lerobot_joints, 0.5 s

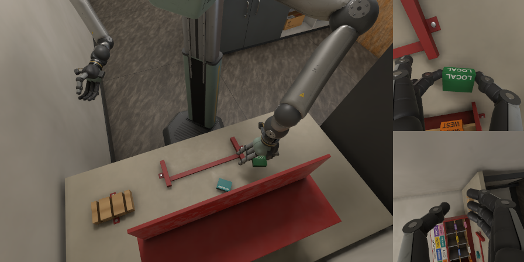R joints 35 64 -109 109 61 -9 -128, 500 -251 176, 93 33 -18, -16 -7 -98, 30, tips 0 -24 144, 23 23 146, 0 23 147, -23 23 147. L joints 54 86 -96 98 -49 -8 41, 324 538 63, 0 -1 -100, -52 85 0, 51, tips 0 36 145, 23 -82 144, 0 -33 147, -23 -79 145. Torso joints 931. Base. Camera 764 523 858, -44 -30 -85, -52 85 -2
{"right_j1.pos": 35.3, "right_j2.pos": 63.9, "right_j3.pos": -108.9, "right_j4.pos": 108.7, "right_j5.pos": 61.1, "right_j6.pos": -9.2, "right_j7.pos": -128.1, "right_grip.pos": 23, "right_thumb_x.pos": 0.0, "right_thumb_y.pos": -24.3, "right_thumb_z.pos": 144.4, "right_index_x.pos": 23.0, "right_index_y.pos": 22.8, "right_index_z.pos": 146.3, "right_middle_x.pos": 0.0, "right_middle_y.pos": 23.0, "right_middle_z.pos": 146.6, "right_ring_x.pos": -23.0, "right_ring_y.pos": 22.8, "right_ring_z.pos": 146.5, "left_j1.pos": 54.3, "left_j2.pos": 85.6, "left_j3.pos": -95.9, "left_j4.pos": 98.1, "left_j5.pos": -49.1, "left_j6.pos": -7.6, "left_j7.pos": 41.2, "left_grip.pos": 40, "left_thumb_x.pos": 0.0, "left_thumb_y.pos": 35.9, "left_thumb_z.pos": 144.9, "left_index_x.pos": 23.0, "left_index_y.pos": -82.1, "left_index_z.pos": 143.8, "left_middle_x.pos": 0.0, "left_middle_y.pos": -32.9, "left_middle_z.pos": 146.5, "left_ring_x.pos": -23.0, "left_ring_y.pos": -79.1, "left_ring_z.pos": 144.9, "t1.pos": 931.4, "forward.pos": 0.0, "left.pos": 0.0, "turn_left.pos": 0.0}

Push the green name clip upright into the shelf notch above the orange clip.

{"right_j1.pos": 35.1, "right_j2.pos": 63.8, "right_j3.pos": -108.9, "right_j4.pos": 108.6, "right_j5.pos": 61.4, "right_j6.pos": -9.1, "right_j7.pos": -128.3, "right_grip.pos": 24, "right_thumb_x.pos": 0.0, "right_thumb_y.pos": -24.6, "right_thumb_z.pos": 144.6, "right_index_x.pos": 23.0, "right_index_y.pos": 23.1, "right_index_z.pos": 146.4, "right_middle_x.pos": 0.0, "right_middle_y.pos": 23.7, "right_middle_z.pos": 146.8, "right_ring_x.pos": -23.0, "right_ring_y.pos": 22.5, "right_ring_z.pos": 146.4, "left_j1.pos": 56.6, "left_j2.pos": 75.2, "left_j3.pos": -97.5, "left_j4.pos": 90.3, "left_j5.pos": -50.1, "left_j6.pos": -7.8, "left_j7.pos": 64.6, "left_grip.pos": 29, "left_thumb_x.pos": 0.0, "left_thumb_y.pos": 26.9, "left_thumb_z.pos": 143.6, "left_index_x.pos": 23.0, "left_index_y.pos": -81.7, "left_index_z.pos": 144.0, "left_middle_x.pos": 0.0, "left_middle_y.pos": -19.5, "left_middle_z.pos": 144.2, "left_ring_x.pos": -23.0, "left_ring_y.pos": -79.0, "left_ring_z.pos": 145.0, "t1.pos": 932.5, "forward.pos": 0.0, "left.pos": 0.0, "turn_left.pos": 0.0}
